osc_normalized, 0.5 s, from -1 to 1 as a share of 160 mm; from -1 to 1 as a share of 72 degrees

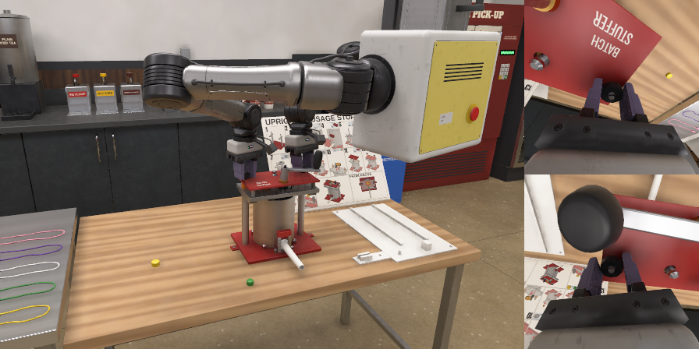R 326 86 248, -13 -1 -99, -4 100 0, 35. L 376 269 247, 0 0 -100, -4 100 0, 30. Base. Camera -561 890 631, 76 -56 -33, -59 -81 1

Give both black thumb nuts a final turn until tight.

[-0.004, -0.002, 0.039, 0.000, 0.000, 0.000, 0.08, 0.000, 0.000, 0.000, 0.000, 0.000, 0.000, 1.00, 0.000, 0.000, 0.000]
